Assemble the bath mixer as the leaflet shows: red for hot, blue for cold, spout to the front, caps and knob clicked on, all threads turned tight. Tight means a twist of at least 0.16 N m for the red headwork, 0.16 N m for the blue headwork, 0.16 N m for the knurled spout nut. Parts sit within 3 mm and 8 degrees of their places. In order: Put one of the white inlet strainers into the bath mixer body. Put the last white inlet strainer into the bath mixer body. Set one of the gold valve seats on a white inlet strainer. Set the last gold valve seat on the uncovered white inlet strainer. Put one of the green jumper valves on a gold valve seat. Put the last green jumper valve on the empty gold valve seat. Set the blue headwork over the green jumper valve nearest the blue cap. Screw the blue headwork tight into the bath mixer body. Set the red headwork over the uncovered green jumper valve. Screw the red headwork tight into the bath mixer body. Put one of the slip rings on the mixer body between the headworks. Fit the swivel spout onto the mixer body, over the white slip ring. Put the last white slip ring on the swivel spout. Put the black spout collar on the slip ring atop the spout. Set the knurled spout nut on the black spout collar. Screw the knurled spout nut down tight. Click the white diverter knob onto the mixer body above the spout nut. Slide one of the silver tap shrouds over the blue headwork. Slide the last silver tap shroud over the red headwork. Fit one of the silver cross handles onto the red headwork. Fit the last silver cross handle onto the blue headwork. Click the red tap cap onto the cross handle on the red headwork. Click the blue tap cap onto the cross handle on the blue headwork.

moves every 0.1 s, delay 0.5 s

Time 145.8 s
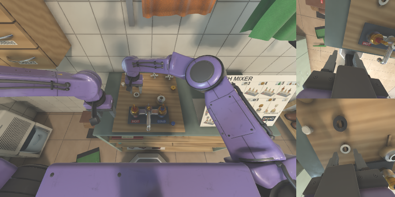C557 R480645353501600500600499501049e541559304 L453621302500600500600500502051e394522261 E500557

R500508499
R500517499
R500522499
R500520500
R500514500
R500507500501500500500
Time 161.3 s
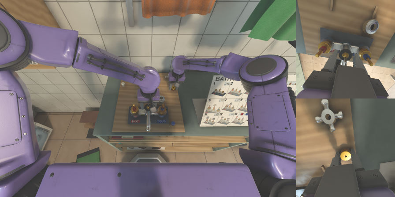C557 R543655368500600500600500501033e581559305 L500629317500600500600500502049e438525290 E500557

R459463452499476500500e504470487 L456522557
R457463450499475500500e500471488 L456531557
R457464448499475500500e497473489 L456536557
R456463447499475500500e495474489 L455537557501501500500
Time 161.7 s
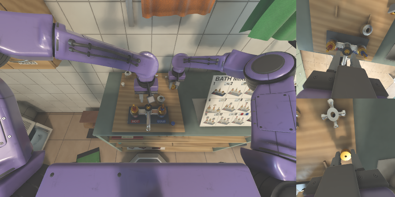C557 R541649366500600500600500506033e582555304 L497615322500600500600500502034e431522287 E500557

R456464447499475500500e492476490 L455538557
R456464448499475500500e490477490 L455538557
R456464448499474500500e487478491 L456538557
R457464448500475500500e485479491 L457537556
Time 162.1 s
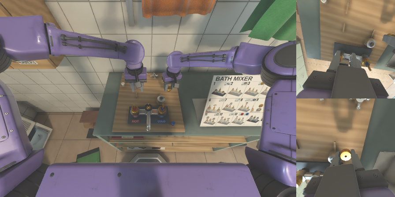C557 R530638353500600501596500529033e584545300 L485618338500600499600500502034e424528291 E500557

R459467451500476500500e484482492 L459536552
R463472455500479500500e484485494 L464535546
R472483466499484500500 L474530533
R482493477 L486525520
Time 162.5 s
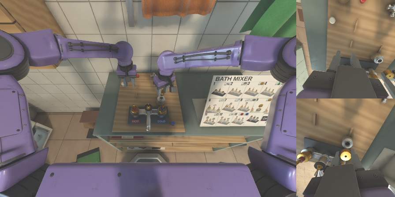C557 R517627338500600500585500552033e582538297 L471629355500600499600500502034e421539297 E500557

L494516509
R496501495
R498500498500499500500
R499500499
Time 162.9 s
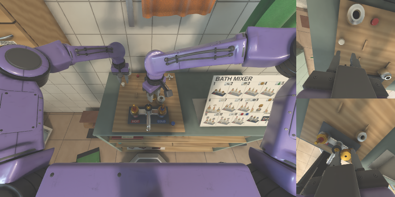C557 R505617323500600501570500571033e578532294 L459639370500600499600500501034e421552303 E500557

hold
hold
hold
hold
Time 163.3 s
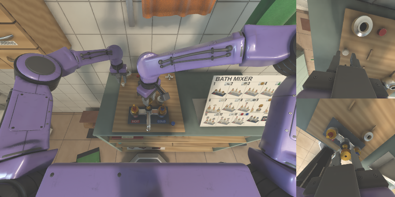C557 R501616318500600500564500577033e576531294 L455646375500600500600500501034e423558305 E500557

hold
R500509499 L500500500
R501517499
R501523499
R501522500
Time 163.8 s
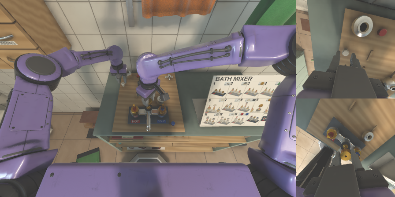C557 R500616317500600500563500577033e575531294 L455646375500600500600500501034e423558305 E500557

R500517500
R500512499
hold
hold
hold
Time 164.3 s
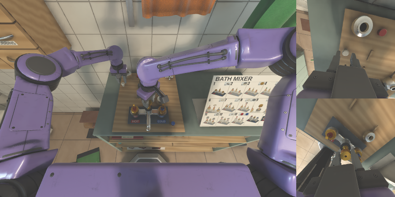C557 R501620317500600500563500577033e575532295 L455646375500600500600500501034e423558305 E500557

hold
R500504500e501505503
R500507500
R500509500
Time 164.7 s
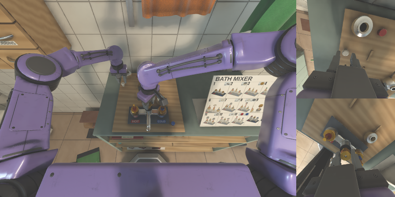C557 R500624317500600500563500577033e574533296 L455646375500600500600500501034e423558305 E500557

R500508500500504500500
R500505500500523500500
R500502500500545500500e486483491
R500501500500564500500
R500501500500574500500e477473483
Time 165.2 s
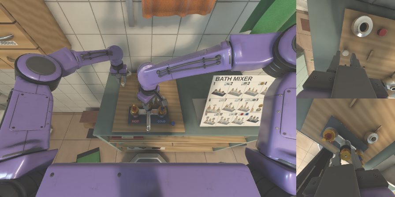C557 R501626317500600500563500577033e574534297 L455646375500600500600500501034e423558305 E500557

R500501500500577500500
R500501500500579500500e471474478
R500501500500579500500
R500501500500579500500e468477476
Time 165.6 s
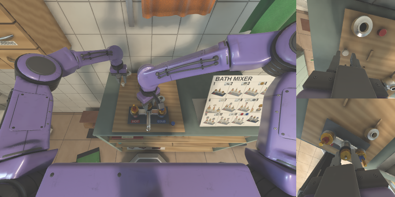C557 R500627317500600500580500560033e572533297 L455646376500600500600500501034e423558305 E500557

R500501500500579500500
R500501500500579499500e465482475
R500501500500579499500
R500501500500576499500
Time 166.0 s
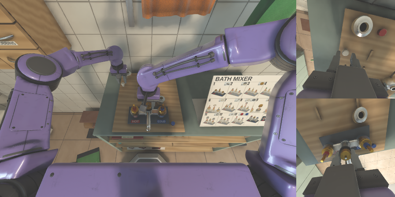C557 R500627317500600500599500486033e565525291 L455646376500600500600500501034e423558305 E500557

R500501500500557499500e474492481
R500501500500535499510
R500501500500516499509
hold
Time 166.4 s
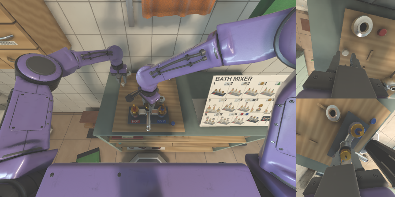C557 R500627317499600500558500418033e555518284 L455646376500600500600500501034e423558305 E500557

R500500500500501500500
R500499500
hold
hold
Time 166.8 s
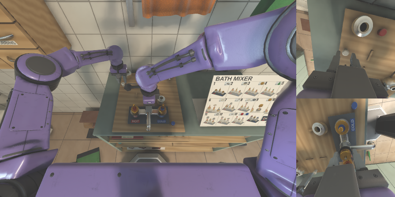C557 R500627317500600500503500400043e547515277 L455646376500600500600500501034e423558305 E500557

hold
R500500500500475500500
R501499500500451500500e522506516
R501499499500428500500
R501499500500419500500e538516528
R501500500500415500500
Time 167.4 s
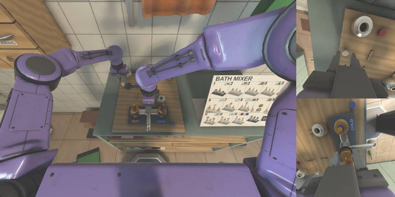C557 R500627317500600500501500400042e546515277 L455646375500600500600500501034e423558305 E500557

R500500501500414500500
R500500501500414501500e536527527
R500500501500414501500
R500500500500414500500e534532525
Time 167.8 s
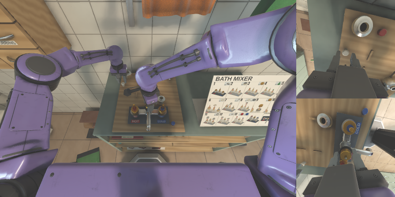C557 R501627317500600500545500411042e551516280 L455646376500600500600500501034e423558305 E500557

R500500500500413500500
R500500500500413500500e528535522
R500500501500413500500
R500500501500414500500e523536518
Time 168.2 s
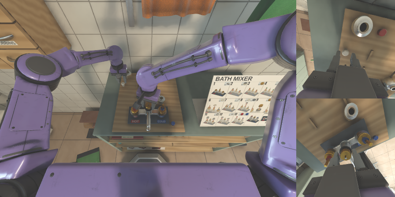C557 R500627317500600500598500479042e561522288 L455646376500600500600500501034e423558305 E500557

R500500501500414500500
R500500500500414500500e518536514
R500500500500413500500
R500500500500413500500e514536511
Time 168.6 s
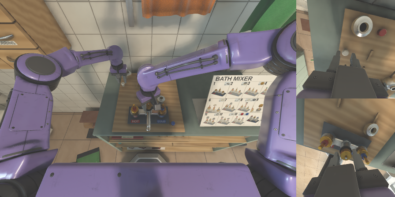C557 R500627317500600500578500563042e571532296 L455646375500600500600500501034e423558305 E500557

R500500500500413500500
R501500500500414501500e512535508
R500500500500414501500
R501500500500413500500e509534506
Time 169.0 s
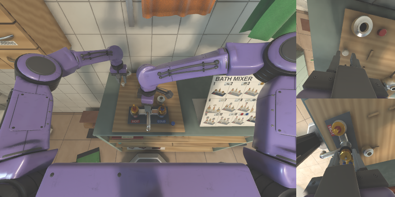C557 R500627317500600500501500600042e577542301 L455646375500600500600500501034e423558305 E500557

R500500500501413500500
R500501500500413500500e506533504
R500501500500413500500
R500501500500413500500e502535503
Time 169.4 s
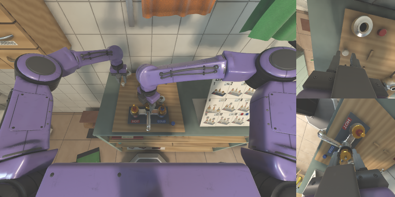C557 R500627317500600500423500563042e581552304 L455646375500600500600500501034e423558305 E500557

R500500500500413500500
R500500500500414500500e502533501
R500500500500422500482
R500500500500463500500
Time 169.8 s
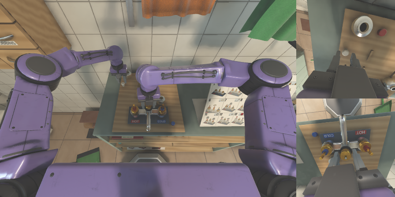C557 R500627317500600500402500479042e583562305 L455646376500600500600500501034e423558305 E500557

R500500500500511500500e500497500
R500500500500552500500
R500500500500575500492e501475499
R500500500500583500500
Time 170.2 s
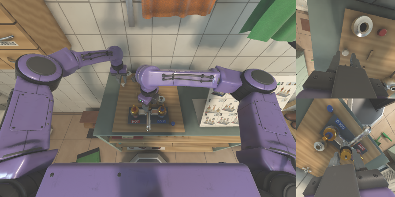C557 R500627317500600500454500411042e583572306 L455646376500600500600500501034e423559305 E500557

R500500500500586500500e498471498
R500500500500586500500
R500500500500587500500e497469496
R500500500500587500500
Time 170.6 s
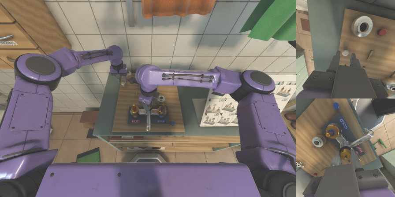C557 R500627317500600500452500412031e583573306 L455646376500600500600500501034e423558305 E500557

R500500500500587500500e493469495
R500500500500587500500
R500500500500587500500e491469493
R500500500500587500500
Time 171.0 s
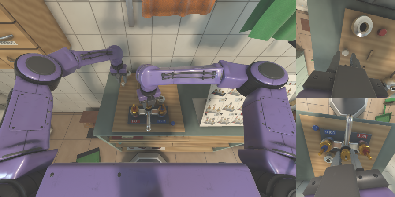C557 R500627317500600500402500481031e583564306 L455646376500600500600500501034e423558305 E500557

R500500500500587500500e488466490
R500500500500587500500e486466489
R500500500500587500500
R500500500500587500500e482467487
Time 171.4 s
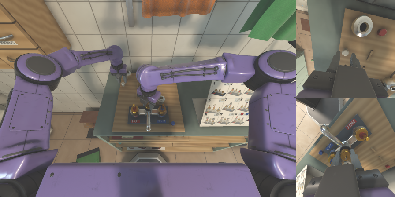C557 R500627317500600500423500564031e581554304 L455646376500600500600500501034e423558305 E500557

R500500500500587500500
R500500500500587500500e478468484 L500500500
R500500500500587500500
R500500500500587500500e473468480
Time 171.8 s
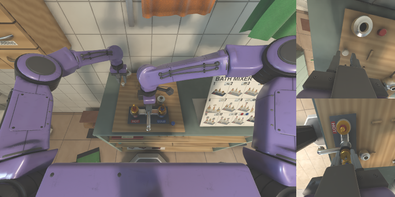C557 R500627317500600500502500600031e578544302 L455646376500600500600500501034e423558305 E500557

R500500500500587500500
R500500500500587500500e469471476
R500500500500587500500
R500500500500587500500
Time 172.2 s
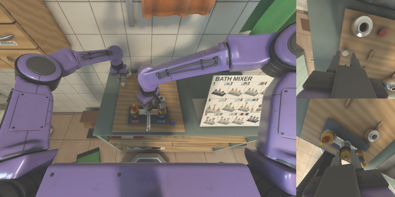C557 R500627317500600500579500561031e572534297 L455646376500600500600500501034e423558305 E500557

R500500500500587500500e463478472
R500500500500587500500
R500500500500583500500e465485474
R500500500500562500500
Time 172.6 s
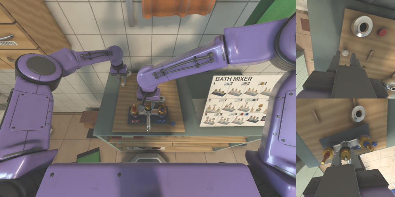C557 R500628317500600500599500488031e564525291 L455646375500600500600500501034e423559305 E500557

R500500500500538499511
hold
hold
hold
